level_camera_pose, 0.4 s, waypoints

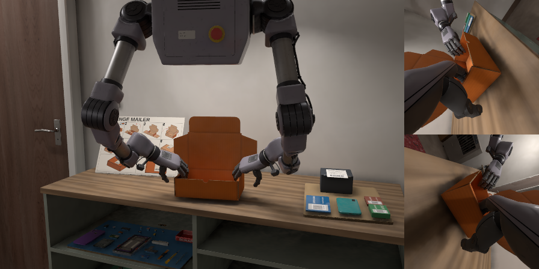R 173 441 1470, -1 85 53, -98 -12 16, 50, tips 15 15 124, 23 80 126, 5 80 126, -14 80 121, -35 80 109. L -113 436 1510, 14 85 51, -99 9 12, 49, tips 15 -14 124, 23 -77 125, 5 -79 125, -14 -82 121, -35 -80 110. Base. Camera 498, 0 17 99, 100 1 0
R543610617499585553402488516050t500500500i500500500m500500500r500500500l500500500 L472609627514585551401509512049t500500500i500500500m500500500r500500500l500500500 B500500500

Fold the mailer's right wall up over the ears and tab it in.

R546613619499584554402488517035i498476495m500479493r502478494 L469612629512584552401509509034i499512498m500525491r503530491
